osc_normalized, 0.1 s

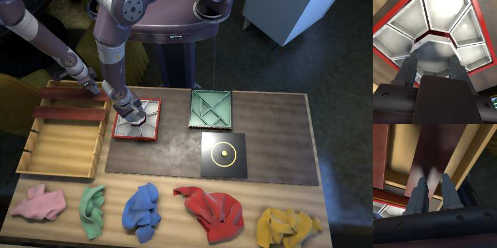R 241 -320 889, -1 0 -100, -85 -53 1, 26. L 359 -115 883, 0 1 -100, -71 71 0, 56. Base. Camera 664 157 1645, -34 -5 -94, -7 100 -3

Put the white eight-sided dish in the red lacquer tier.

[0.000, 0.000, 0.000, 0.000, 0.000, 0.000, 0.44, 0.000, 0.000, 0.000, 0.000, 0.000, 0.000, -0.33, 0.000, 0.000, 0.000]
